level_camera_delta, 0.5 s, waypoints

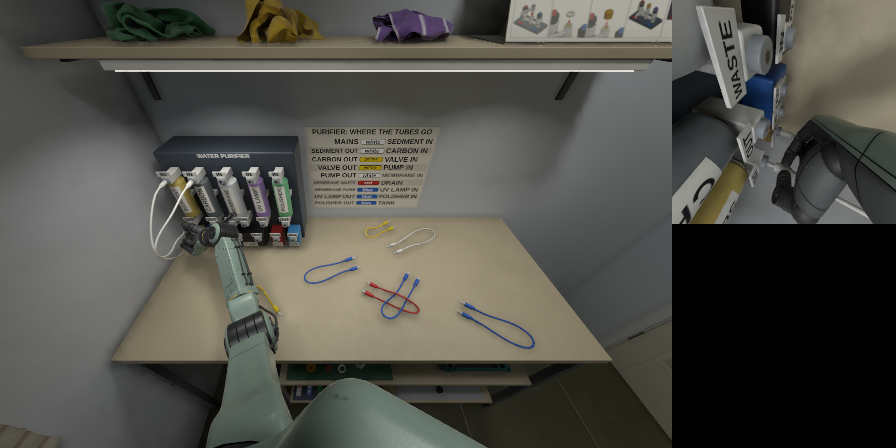R -566 608 619, -89 -14 43, -17 98 -4, 0, tips 22 42 128, 25 66 130, 8 54 76, -13 52 67. Base. Head -63 43. Camera 758, 0 68 73, 100 0 0

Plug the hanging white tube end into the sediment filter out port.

R502498521500500500500t506526484i506475481m500500500r500500500 B500500500 E501500
